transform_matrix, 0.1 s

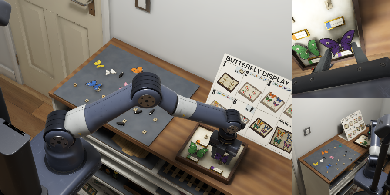R 401 -500 67, 1 1 -100, 5 -100 -1, 53. Base. Camera -619 -777 1443, 59 37 -72, 55 -83 3
matrix: 0.999 0.053 0.010 0.401 0.052 -0.999 0.010 -0.500 0.010 -0.009 -1.000 0.067; gripper: 0.053
base: 0.000 0.000 0.000

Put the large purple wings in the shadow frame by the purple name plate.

matrix: 0.999 0.053 0.011 0.401 0.053 -0.999 -0.001 -0.502 0.011 0.002 -1.000 0.060; gripper: 0.050
